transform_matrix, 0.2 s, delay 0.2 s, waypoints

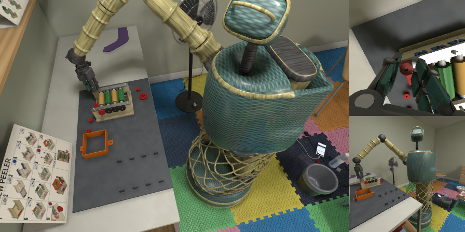R 782 -396 133, 0 0 -100, -84 54 0, 30. Base. Camera 434 568 1012, -9 -58 -81, -98 20 -4
matrix: -0.544 -0.839 -0.003 0.782 -0.839 0.544 0.002 -0.396 0.000 0.003 -1.000 0.133; gripper: 0.030
base: 0.000 0.000 0.000

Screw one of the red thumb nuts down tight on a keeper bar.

matrix: 0.380 -0.925 -0.002 0.783 -0.925 -0.380 0.006 -0.396 -0.006 0.000 -1.000 0.132; gripper: 0.029
